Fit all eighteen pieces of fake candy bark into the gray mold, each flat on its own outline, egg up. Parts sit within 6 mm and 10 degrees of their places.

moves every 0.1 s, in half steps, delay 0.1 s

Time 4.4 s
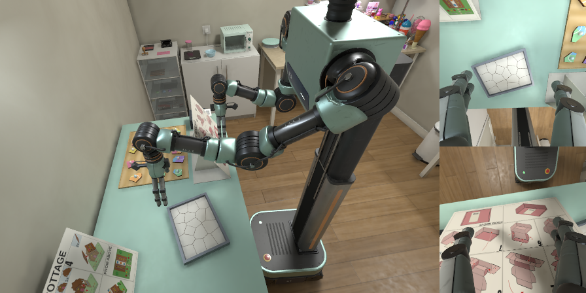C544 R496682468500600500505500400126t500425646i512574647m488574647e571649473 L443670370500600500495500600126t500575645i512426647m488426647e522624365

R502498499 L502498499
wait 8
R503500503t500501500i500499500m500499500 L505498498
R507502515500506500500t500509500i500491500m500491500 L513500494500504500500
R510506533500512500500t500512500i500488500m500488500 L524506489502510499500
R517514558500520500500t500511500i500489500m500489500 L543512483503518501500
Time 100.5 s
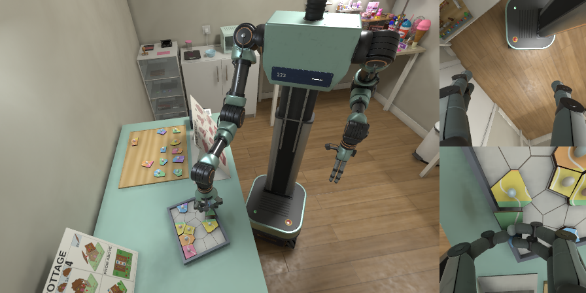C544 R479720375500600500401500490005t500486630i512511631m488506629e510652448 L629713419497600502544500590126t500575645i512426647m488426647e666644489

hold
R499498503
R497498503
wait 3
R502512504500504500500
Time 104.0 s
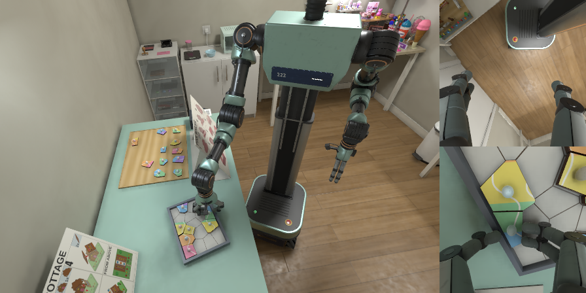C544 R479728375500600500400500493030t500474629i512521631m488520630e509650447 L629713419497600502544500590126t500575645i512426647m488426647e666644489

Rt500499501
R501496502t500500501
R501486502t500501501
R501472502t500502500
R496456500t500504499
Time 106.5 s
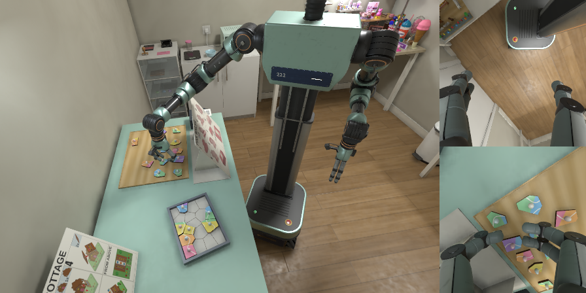C544 R424707437500600500406500534026t500478630i512521631m488521630e468635506 L629713419497600502544500590126t500575645i512426647m488426647e666644489

R517546622500512500500
R520546618500512500500
R520544605500510500500
R516536580500508500500
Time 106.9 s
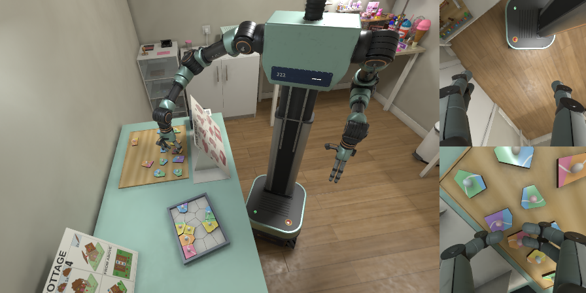C544 R427718465499600500410499543026t500478630i512521631m488521630e464619523 L629712419497600502544500590126t500575645i512426647m488426647e666644489

R513526553
R508514532502504499500
hold
hold
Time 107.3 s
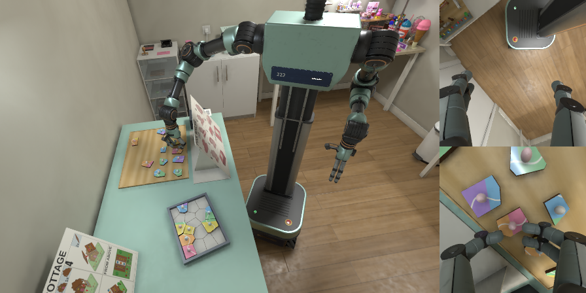C544 R430724478499600500412499547026t500478630i512521631m488521630e464614528 L629712419497600502544500590126t500575645i512426647m488426647e666644489

hold
R503498501
hold
R503504501t500504500i500495500m500495500
R504512498498500501500
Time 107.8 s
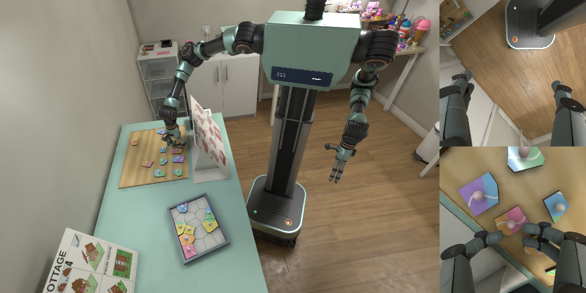C544 R430724478500600501412499547026t500478630i512521631m488521630e464614528 L629712419497600502544500590126t500575645i512426647m488426647e666644489

R504520498t500504500i500495500
R504520498t500503499i500494499m500495500
R504518500t500503499i500494499m500495500
R502512499t500503500i500495500m500495500
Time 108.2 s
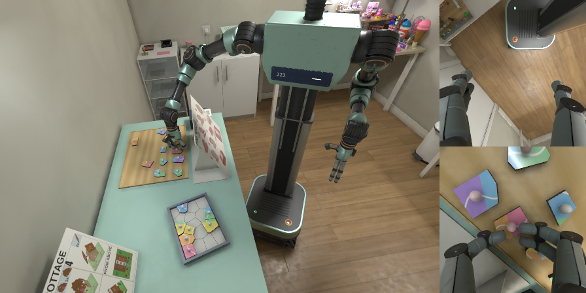C544 R430728478500600500412500547017t500482630i512516631m488516630e467619528 L629712419497600502544500590126t500575645i512426647m488426647e666644489

R502506499500500500500t500503500i500495500m500495500
Rt500504500i500495500m500495500
Rt500504500i500498500m500495500
Rt500499500i500501500m500495500
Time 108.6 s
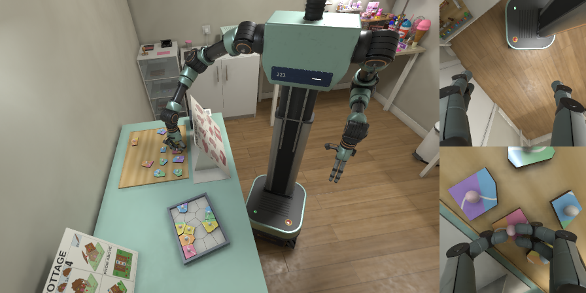C544 R430730478500600500412500547009t500485629i512511631m488511630e469622528 L629712419497600502544500590126t500575645i512426647m488426647e666644489

Rt500500499i500499499m500500499
Rt500502498i500497498m500500499
Rt500504498i500496498m500500499
hold
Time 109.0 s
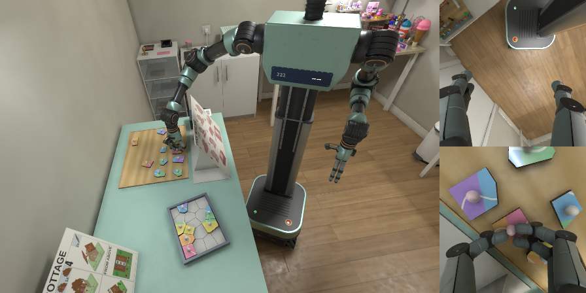C544 R430730478500600500412500547006t500485629i512511631m488507630e469622528 L629712419497600502544500590126t500575645i512426647m488426647e666644489

Ri500496499
R504498498m500499500
hold
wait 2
R502486499
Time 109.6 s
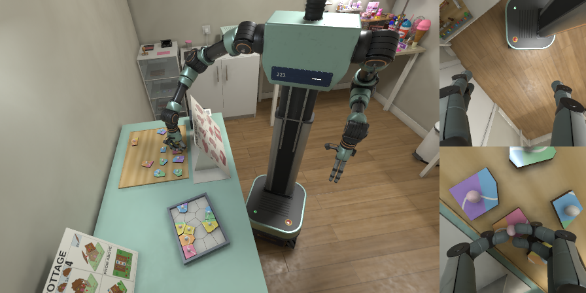C544 R430730478500600500412500547005t500486629i512511631m488506630e469622528 L629712419497600502544500590126t500575645i512426647m488426647e666644489

R501472497500498500500
R499454483500490500500
R497442464500480500500
R493440435500464500500
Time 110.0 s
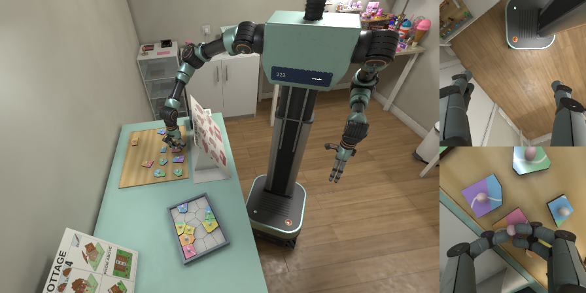C544 R430725477500600500411500545005t500486629i512511631m488506630e465616528 L629712419497600502544500590126t500575645i512426647m488426647e666644489

R491446410502448499500
R488450389502436499500t500503499i500495498m500499500
R485450378500430500500
R487456383500432500500
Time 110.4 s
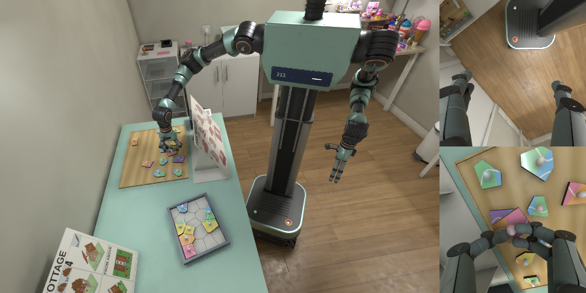C544 R427713457500600500400500507005t500486629i512511631m488506630e463620522 L629712419497600502544500590126t500575645i512426647m488426647e666644489

R489464397500440500500
R493474420500454500500
R494482448500468500500
R498490477
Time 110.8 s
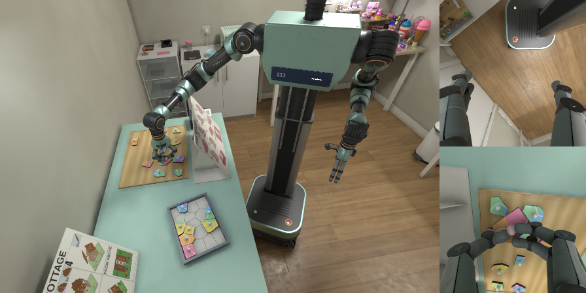C544 R425706438501600500405501469004t500486630i512510632m488505629e467635505 L629713419497600502544500590126t500575645i512426647m488426647e666644489

R499494494499494503500
R503498501
hold
hold
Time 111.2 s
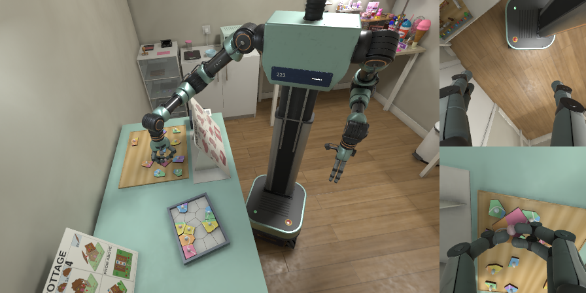C544 R424706436500600500407500464004t500486630i512510632m488505629e468637501 L629712419497600502544500590126t500575645i512426647m488426647e666644489

hold
B502501504
B510507516
B520514535
B530522551
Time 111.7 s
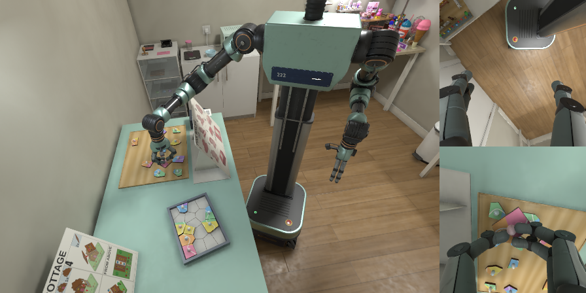C544 R425706432500600500407500463004t500486630i512510632m488505629e468637498 L630712419497600501542500591126t500575645i512426647m488426647e666644489

B535526560
Ri500494497 B537527562
B532523556
B524517542
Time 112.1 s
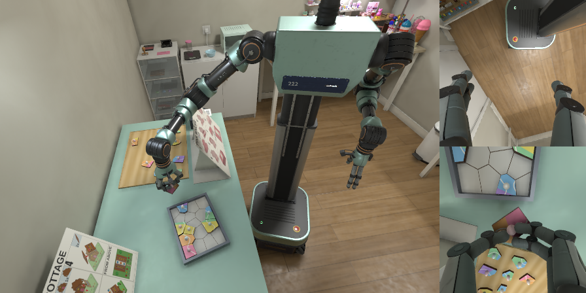C544 R438706396500600500413500451004t500486630i512510632m488505629e472637463 L642713411497600501529500596126t500575645i512426647m488426647e669644485

B512509523
hold
hold
hold
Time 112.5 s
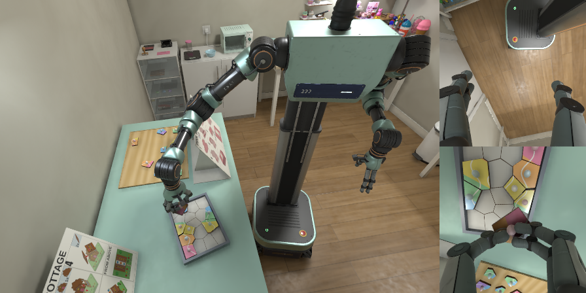C544 R451706370499600501419500442004t500486630i512510631m488505629e475636446 L653713406496600501519499598126t500575645i512426647m488426647e670644484

hold
hold
hold
hold
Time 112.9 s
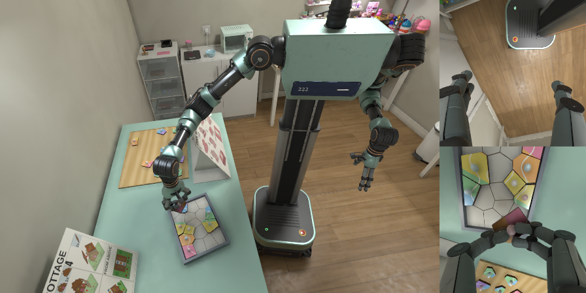C544 R449706372500600500419500442004t500486630i512510631m488505629e475637446 L651712408497600501519500598126t500575645i512426647m488426647e670644484

hold
hold
hold
R502496486500494500500
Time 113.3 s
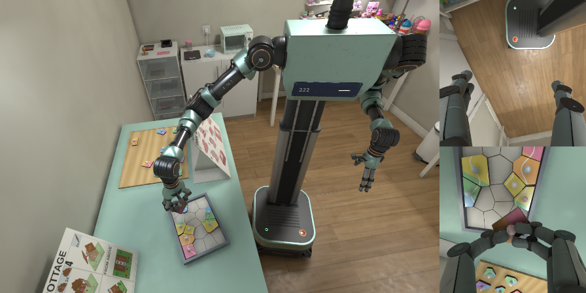C544 R450706371500600500419500442004t500486630i512510631m488505629e475637446 L652713407497600501520500598126t500575645i512426647m488426647e670644484

R503496468500486500500
R502496445500474500500
R502496425500464500500
R508500405498456501500
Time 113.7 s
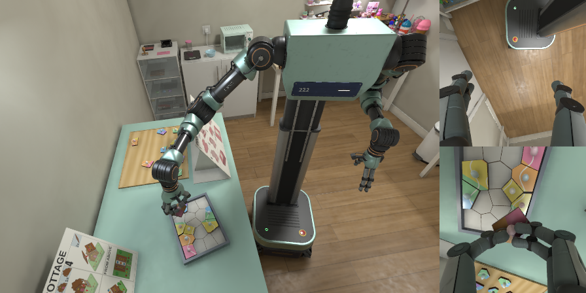C544 R450706366500600500424500435004t500486630i512510631m488505629e478639439 L652712407497600501520500598126t500575645i512426647m488426647e670644484

R520510397499450503500
R544530408501446502500
R566544427501444502500
R573550458498452501500
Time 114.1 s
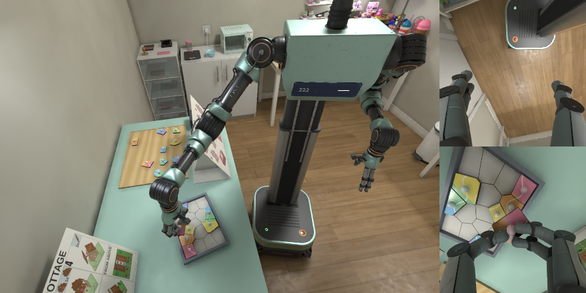C544 R453709346500600500451500413004t500486630i512510631m488505629e489641416 L652712407497600501520500598126t500575645i512426647m488426647e669644484

R570546480498460501500
R555538495498470501500
R536524497498480501500
R519512498
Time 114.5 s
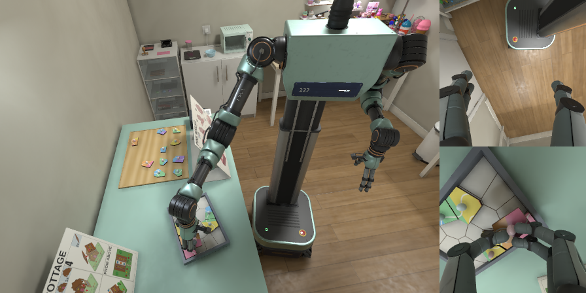C544 R467718339500600500478500402004t500486630i512510631m488505629e498645411 L652713407497600501519500598126t500575645i512426647m488426647e670644484

R506502499500498500500
hold
hold
hold
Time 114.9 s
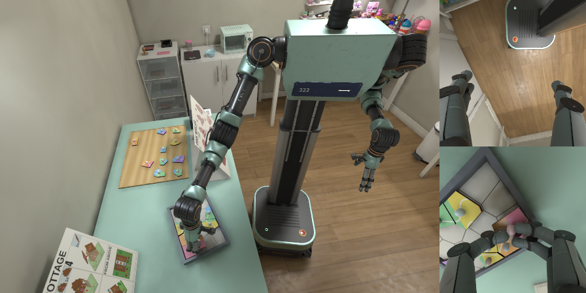C544 R469720339500600500482500402004t500486630i512510631m488505629e500646411 L652713407497600501519500598126t500575645i512426647m488426647e670644484

hold
R502498504
R502498504
hold
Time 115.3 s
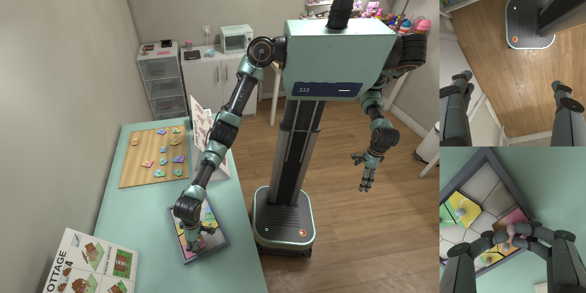C544 R469720339500600500482500402004t500486630i512510631m488505629e500646411 L652713407497600501520500598126t500575645i512426647m488426647e670644484

hold
R501510502
R501522502
R503524501
R501518502
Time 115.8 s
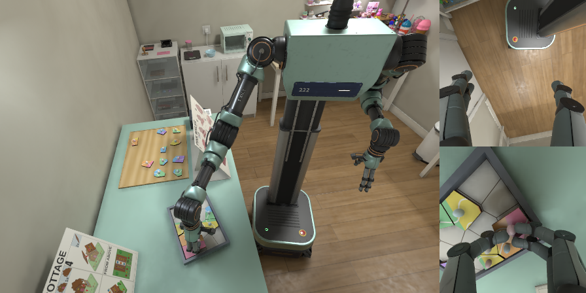C544 R469722339500600500482500402004t500486630i512510631m488505629e500645410 L652713407497600501520500598126t500575645i512426647m488426647e670644484

R501510502
hold
hold
hold
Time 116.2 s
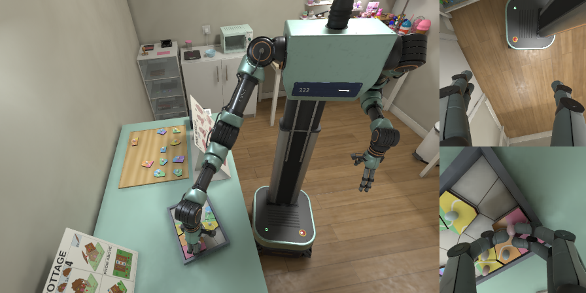C544 R469725339500600500482500402004t500486630i512510631m488505629e501645409 L652713407497600501520500598126t500575645i512426647m488426647e670644484

R501500502500502500500
R502502499
R502506499
R503510501
R501510502
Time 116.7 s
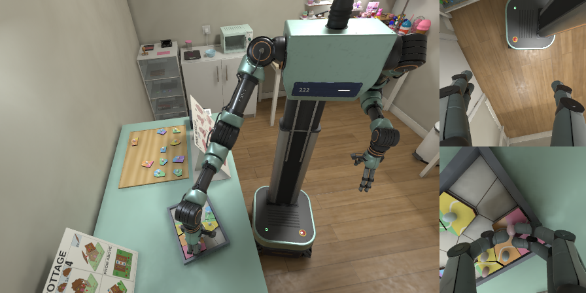C544 R469726339500600500481500402004t500486630i512510631m488505629e501645408 L652713407497600501520500598126t500575645i512426647m488426647e670644484

R501506502
R501502502
hold
hold
